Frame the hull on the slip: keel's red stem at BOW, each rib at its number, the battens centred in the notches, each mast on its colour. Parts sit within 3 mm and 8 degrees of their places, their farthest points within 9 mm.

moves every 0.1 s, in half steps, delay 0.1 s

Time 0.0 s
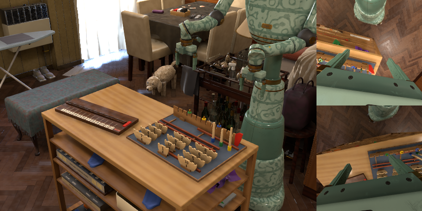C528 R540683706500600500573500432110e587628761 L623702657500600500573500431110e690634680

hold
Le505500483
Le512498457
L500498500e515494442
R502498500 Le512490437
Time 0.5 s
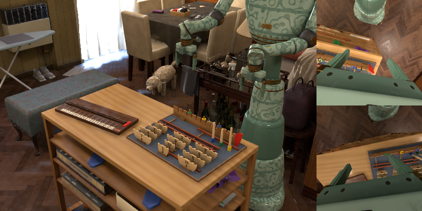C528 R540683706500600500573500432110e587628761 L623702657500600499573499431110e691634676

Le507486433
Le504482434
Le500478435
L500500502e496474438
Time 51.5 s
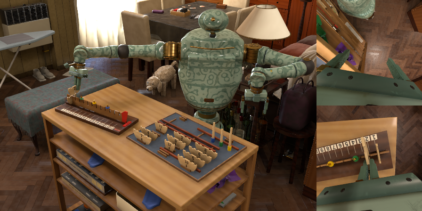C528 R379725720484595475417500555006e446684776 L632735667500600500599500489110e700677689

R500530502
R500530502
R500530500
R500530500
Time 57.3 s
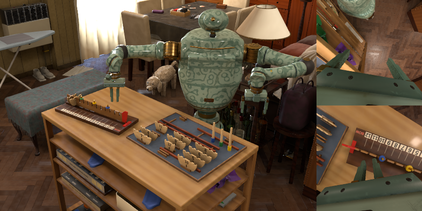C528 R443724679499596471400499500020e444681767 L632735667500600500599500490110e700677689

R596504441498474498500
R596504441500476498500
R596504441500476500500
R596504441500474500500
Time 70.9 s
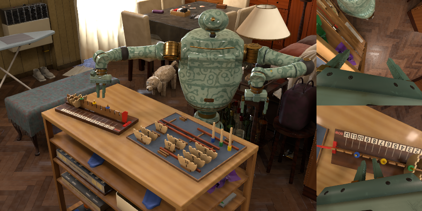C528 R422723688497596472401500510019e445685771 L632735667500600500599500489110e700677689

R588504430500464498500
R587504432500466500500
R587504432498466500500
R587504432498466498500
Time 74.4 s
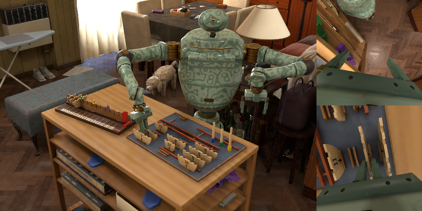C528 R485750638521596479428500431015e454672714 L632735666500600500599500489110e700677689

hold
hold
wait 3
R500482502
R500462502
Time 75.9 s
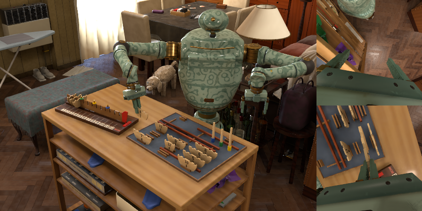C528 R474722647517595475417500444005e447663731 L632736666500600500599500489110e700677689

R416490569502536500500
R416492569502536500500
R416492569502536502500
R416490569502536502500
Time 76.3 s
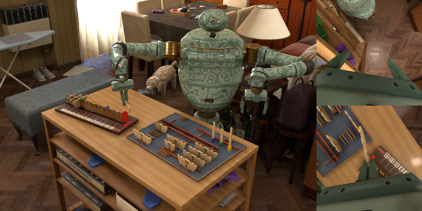C528 R456719661510595471405500468005e443671749 L632735667500600500599500490110e700677689

R414490570502536502500
R414490570500538502500
R414490570500538500500e510544549
R414490570502536500500
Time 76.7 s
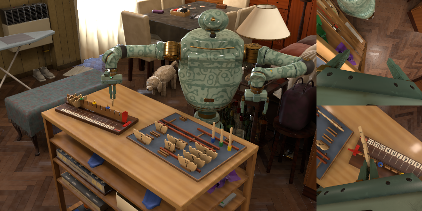C528 R437716676502595470400500495005e444680763 L632735666500600500599500490110e700677689

R416492569502536502500
R416492571502536502500
R414490572502538502500
R412490572502538502500e506510519
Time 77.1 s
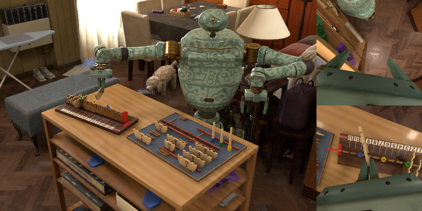C528 R419714691494595470402501522005e446686772 L632736666500600500599500490110e700677689

R414492572500536502500e505510517
R418502569500534502500e505506517
R433526556502528502500e505504515
R453550540502520502500e508508519
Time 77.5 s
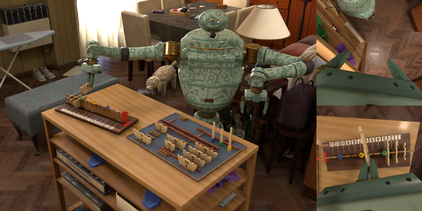C528 R401713706487595473412501547005e447688776 L632735666500600500599500489110e700677689

R474550523500512502500
R490538510
R498520502
hold
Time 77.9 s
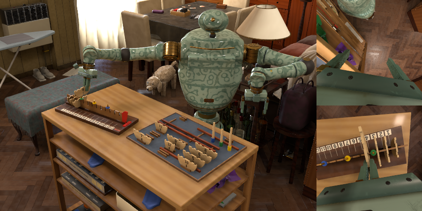C528 R394723712484595475417500555005e448690779 L631735666500600500599500489110e700677689

hold
hold
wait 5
R500514502
R500528502
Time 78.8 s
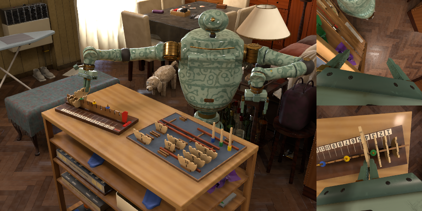C528 R394724712483595475417500555005e449691779 L632735667500600500599500489110e700677689

R498532502
R500532502
R500532500502500500500
R500530500e504516497
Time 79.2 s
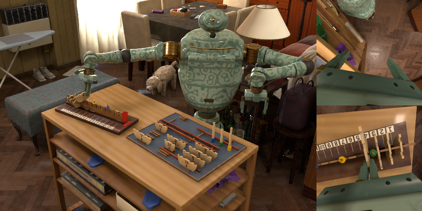C528 R394731712483595475417500555005e449693780 L632735667500600500599500489110e700677689

R500530502e504516499
R500528502
R500520502
hold
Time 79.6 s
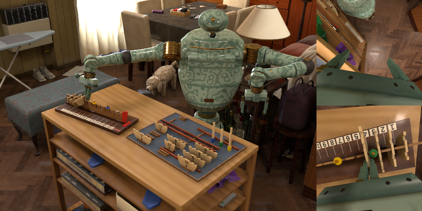C528 R394736712483595475417500555005e450695780 L632735667500600500599500490110e700677689

hold
hold
R500510502
R500516502
R498520502
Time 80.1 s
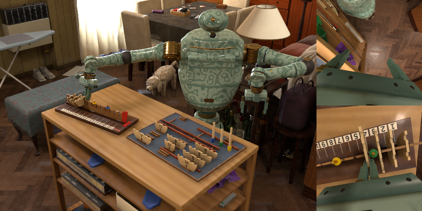C528 R394737712483595475417500555005e450696780 L632735667500600500599500489110e700677689

R500522502
R500522502
R500518502
R500512502
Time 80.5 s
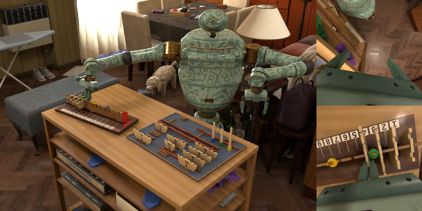C528 R394741712483595475417500555005e451697780 L632735667500600500599500489110e700677689

hold
hold
hold
hold
R500504502502500498511
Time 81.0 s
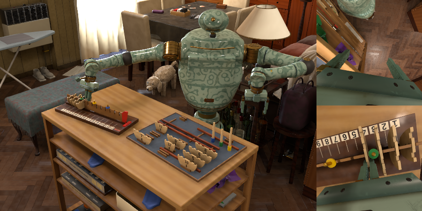C528 R394742712483595475417500555005e451697781 L632735667500600500599500489110e700677689

R500502502
hold
R500496500
hold
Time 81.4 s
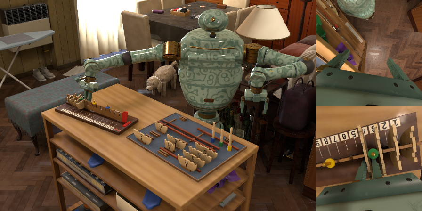C528 R394742712484596476417500555016e451697780 L632735667500600500599500489110e700677689

hold
hold
R500486500
R500470500
R500452502e495488497
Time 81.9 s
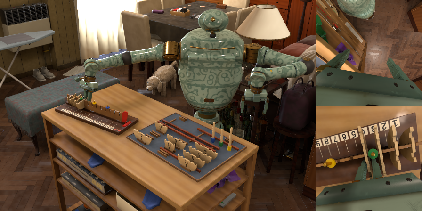C528 R394741712484596476417500555016e450696780 L631735667500600500599500489110e700677689

R500438502e495484497
R500432500e493476495
R500436500e493476493
R500452500e495484493
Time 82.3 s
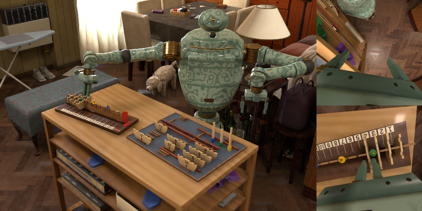C528 R394729712484596475417500555016e449692780 L632735667500600500599500490110e700677689

R500468500
R500484500
hold
hold
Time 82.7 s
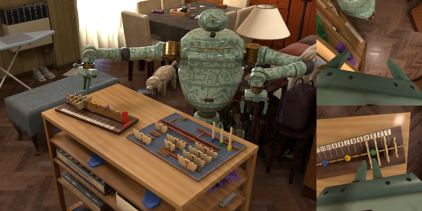C528 R394721712484596476417500555016e448689779 L632735667500600500599500490110e700677689

hold
B504504503
B510512509
B517520515
B521525519
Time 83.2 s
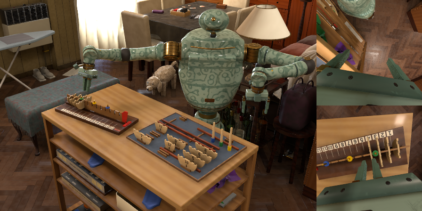C528 R396722708485596475416501554016e450689775 L634735665500600500600500491110e703677688

B523528520
B524528520
B522525519
B518520516
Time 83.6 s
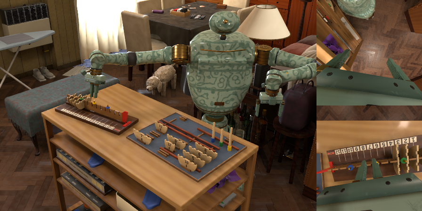C528 R412721686486596475413500549016e460689756 L652735657500600500600500497110e718677684

B511513510
B505506504
hold
hold
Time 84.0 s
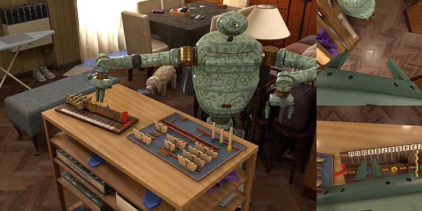C528 R420721673486596474411500546016e467689745 L661736653500600500600500500110e727677683

hold
hold
hold
hold
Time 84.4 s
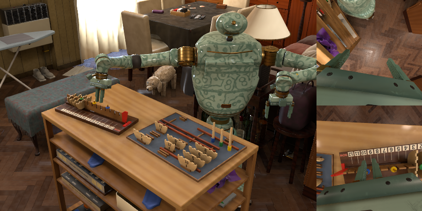C528 R420721674487596474411500546016e467689745 L661736653500600500600500500110e727677683

R513502491500496500500
R528502478500492500500
R546504465500486500500
R562506451500482500500
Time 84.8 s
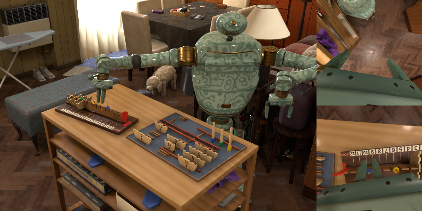C528 R423721671487596474410500544016e466689745 L661735653500600500600500500110e727677683

R573508443500478500500e496500480
R580510438500476498500e495498473
R582510437500476498500e494492471
R584508437498476500500
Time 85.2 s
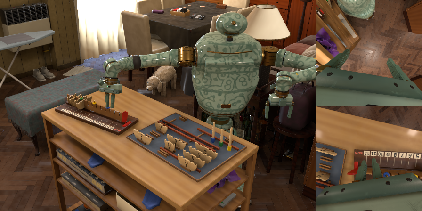C528 R438724659492596473404500529016e466689741 L661736653500600500600500500110e727677683

R584508437498474500500
R582508437500474498503
R581508435500476498500
R581508435498476498500
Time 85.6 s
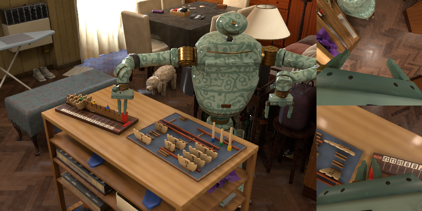C528 R456726645497596472400500510020e464683732 L661735653500600500600500500110e727677683

R582510437498476500500
R582510437498476500500
R583508435498474498500
R584508437500474498500
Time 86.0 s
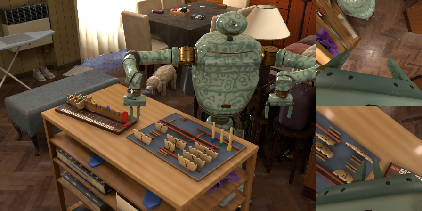C528 R474728631502596471400499492019e464674719 L661735653500600500600500500110e727677683

R582508437500476498500
R583508435498476498500
R583510435498474500500
R582508437498474500500
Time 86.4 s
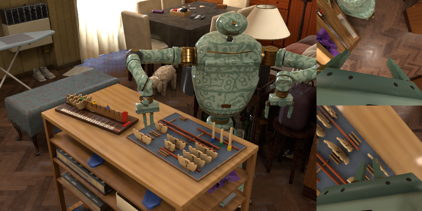C528 R492731617508596472404500473019e469666701 L661735653500600500600500500110e727677683

R584508437498476498500
R583508435500476498500
R581508435500474500500
R582508437498474500500
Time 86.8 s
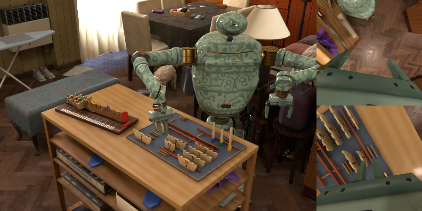C528 R510733603513596474410500455019e479664683 L661735653500600500600500500110e727677683

R582508437498476498500
R582508437498476498503
R574508443498478500500
R565508449498480500500
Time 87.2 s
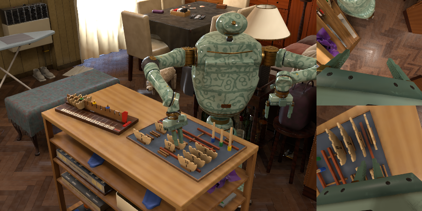C528 R528735589518596477421501439023e493666668 L661735653500600500600500500110e727677683

R544514465498488500500
R521518484498494500500
R507512495
hold
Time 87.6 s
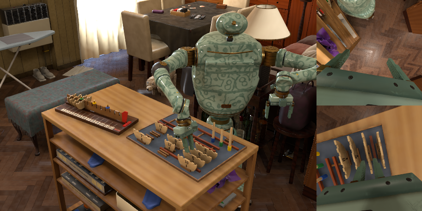C528 R538739581520596479427500431022e504670660 L661736653500600500600500500110e727677683

hold
hold
hold
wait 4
R504510499
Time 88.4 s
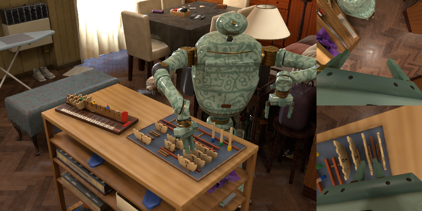C528 R538739581520596479427500431022e505670660 L661735653500600500600500500110e727677683

R506524499500498498496
R506534499
R504538499
R502534500
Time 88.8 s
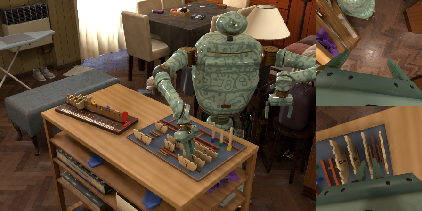C528 R539745580521595479428500431018e506673659 L661735653500600500600500500110e727677683

R500526502
R500514502
R498502500500500500497
hold
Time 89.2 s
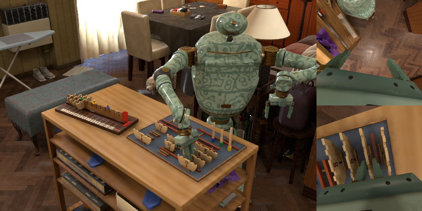C528 R540750580521595479428500431018e507677658 L661735653500600500600500500110e727677683

R500498502500502500485
hold
hold
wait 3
R500482500
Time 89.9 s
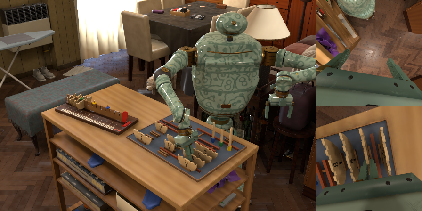C528 R540750580521595479428500431006e506677659 L661735653500600500600500500110e727677683

R498460502
R495434507
R486420513502504500500
R465422531502510500500
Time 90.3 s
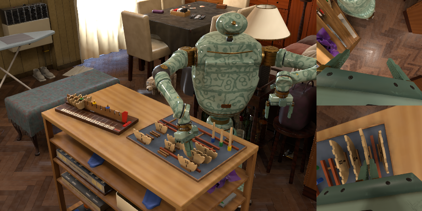C528 R539742581521595478427500431006e505672660 L661736653500600500600500500110e727677683

R445434551500514500500
R429458565500518500500
R420480571502522500500
R418490573502524500500
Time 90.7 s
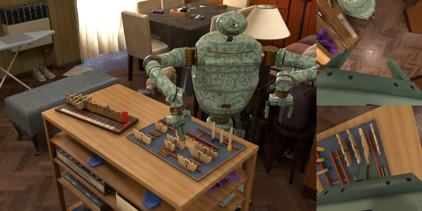C528 R528728590518595476421500439006e491663670 L661735653500600500600500500110e727677683

R418492573502522500500e434492578
R416490573500522500500
R419490575500522500500
R417492575502524502500
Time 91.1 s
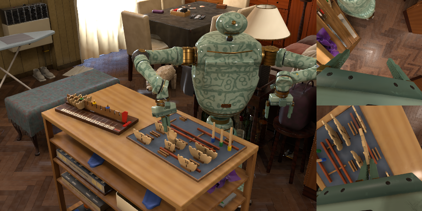C528 R510725606514595473411500454006e476662688 L661735653500600500600500500110e727676683

R416492573502524502500
R416492573502522500500
R417492575502522500500
R417492575502524502500
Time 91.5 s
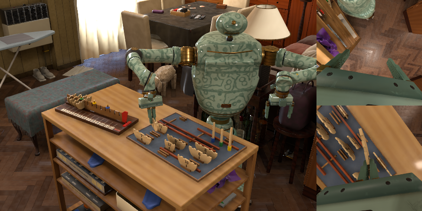C528 R492723622510595471405501470006e467667708 L661736653500600500600500500110e727676683

R416492573502524502500
R416492573500522502500
R417492575500522502500
R417490575502524500500
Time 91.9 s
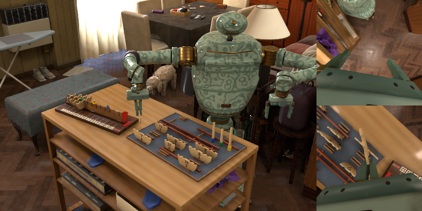C528 R474721638504595470401500487006e463678727 L661735653500600500600500500110e727676683

R417490575502524500500
R415492576502524502500
R415492576502522502500e511528547
R415490576502522502500
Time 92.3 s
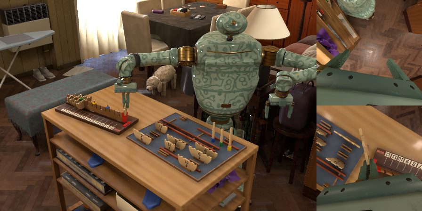C528 R457719655500595470400501504006e465686741 L661735653500600500600500500110e727676683

R418490573500524502500
R417490575500524502500
R415490576502524500500
R415490576502524500500e507498523
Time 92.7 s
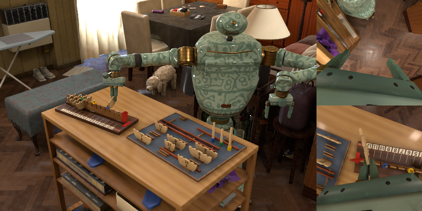C528 R439717671494595470402501521006e468689751 L661735653500600500600500500110e727677683

R415490576500522502500e506500519
R417492575500522502500e505496517
R417490577502524502500e502490510
R415492578502524502500e497476507
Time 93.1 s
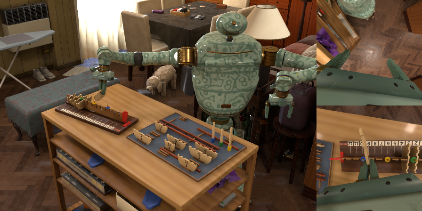C528 R421715687490595472407501538006e469689755 L661735653500600500600500500110e727677683

R418498573502522502500e497472507
R432518560500518502500
R448540547500514502500
R470546526500510502500
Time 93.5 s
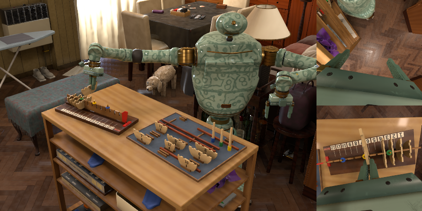C528 R404716702486596474415501552006e469685756 L661735653500600500600500500110e727677683

R490538510
R498520502
hold
hold
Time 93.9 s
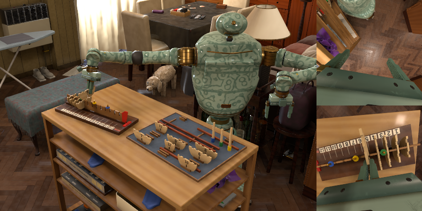C528 R400724706484595475417500556006e470688757 L661735653500600500600500500110e727677683

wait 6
R498514502
R498528502
R500534500
R500532500e504520499
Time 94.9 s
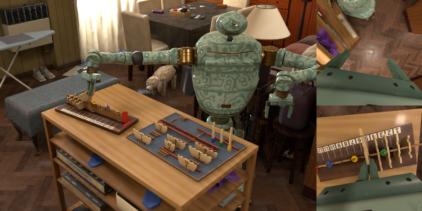C528 R400727706484595475417501556006e470689757 L661735653500600500600500500110e727677683

R500530500e504520497
R500528502e504518499
R500530502502500500500
R500528502
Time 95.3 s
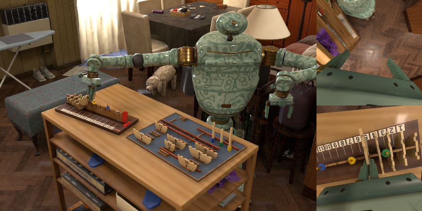C528 R400733706483595475417500556006e471693757 L661735653500600500600500500110e727677683

R498516502
R500508502
hold
hold
